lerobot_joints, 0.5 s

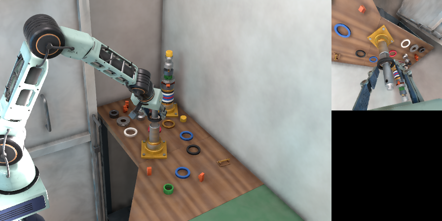R joints 21 20 17 114 43 28 -81, 577 56 192, 44 37 -82, -64 77 0, 56. Torso joints 332. Base. Camera -78 -1026 1092, 45 69 -57, 85 -52 4
{"j1.pos": 20.7, "j2.pos": 19.7, "j3.pos": 16.7, "j4.pos": 114.3, "j5.pos": 43.3, "j6.pos": 28.4, "j7.pos": -81.4, "grip.pos": 40, "t1.pos": 332.1, "forward.pos": 0.0, "left.pos": 0.0, "turn_left.pos": 0.0}

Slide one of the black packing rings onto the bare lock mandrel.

{"j1.pos": 23.9, "j2.pos": 26.9, "j3.pos": 21.1, "j4.pos": 116.5, "j5.pos": 48.3, "j6.pos": 20.4, "j7.pos": -90.0, "grip.pos": 32, "t1.pos": 331.8, "forward.pos": 0.0, "left.pos": 0.0, "turn_left.pos": 0.0}
